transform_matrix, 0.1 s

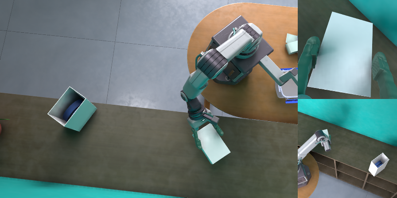R 345 207 136, 10 82 -57, 99 -11 2, 86. Camera 570 107 1200, -13 -16 -98, -78 63 0
matrix: 0.045 0.994 0.103 0.345 0.564 -0.110 0.818 0.207 0.825 0.022 -0.565 0.136; gripper: 0.086

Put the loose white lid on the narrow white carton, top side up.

matrix: 0.059 0.983 0.173 0.393 0.555 -0.176 0.813 0.187 0.830 0.048 -0.556 0.171; gripper: 0.083
